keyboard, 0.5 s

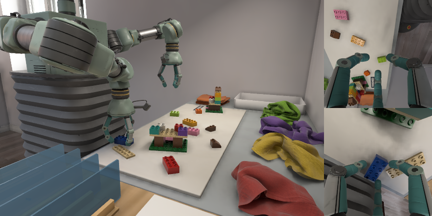R -141 286 698, 0 100 0, -39 0 -92, 60, tips 0 -38 146, 33 19 146, -33 19 147. L 46 127 976, 0 100 0, -100 0 -5, 47, tips 0 31 146, 27 -16 147, -27 -16 146. Base. Camera 317, 0 24 97, 100 0 0

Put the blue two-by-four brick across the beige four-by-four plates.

R> x13 thumb 0 8 -1 index -8 -5 -1 middle 10 -5 -2 L> x1
